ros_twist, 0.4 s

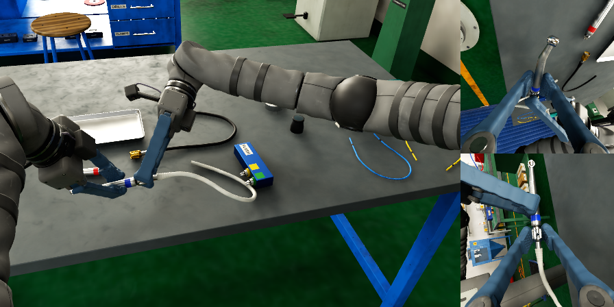R 627 -51 100, -26 83 -49, 41 -36 -84, 16. L 655 -5 101, -3 -55 -84, 75 -57 34, 13. Camera 206 290 588, 44 -64 -63, -80 -60 4

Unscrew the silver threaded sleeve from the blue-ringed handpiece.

right_twist: {linear: {x: -0.002, y: 0.002, z: 0.003}, angular: {x: -0.89, y: -1.12, z: 0.05}}
right_gripper: {position: 0.000}
left_twist: {linear: {x: 0.000, y: 0.000, z: 0.000}, angular: {x: 0.00, y: 0.00, z: 0.00}}
left_gripper: {position: 0.000}
